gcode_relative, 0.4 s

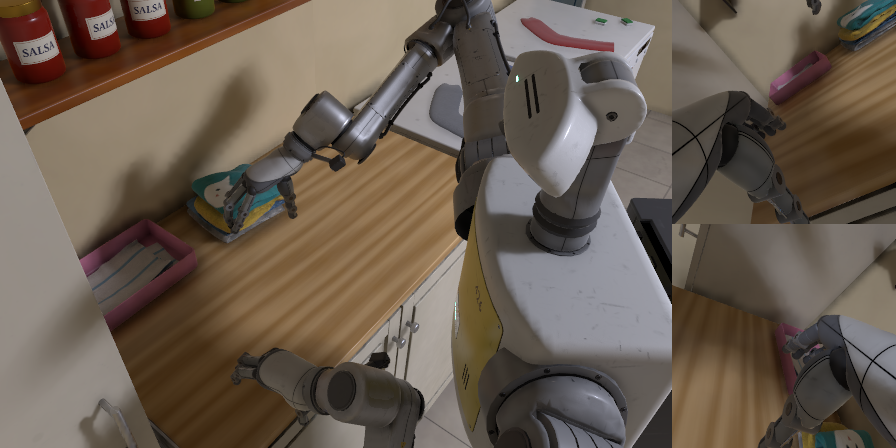R 459 -346 183, 13 6 -99, 89 44 14, 104, tips 9 -10 133, 25 112 135, 7 113 135, -12 113 131. L 398 -31 90, 27 -15 -95, -82 48 -31, 104, tips 9 10 133, 25 -110 136, 6 -113 136, -11 -113 132. Base. Camera 267 475 915, 5 -74 -67, -100 -6 0

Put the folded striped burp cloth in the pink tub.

M2
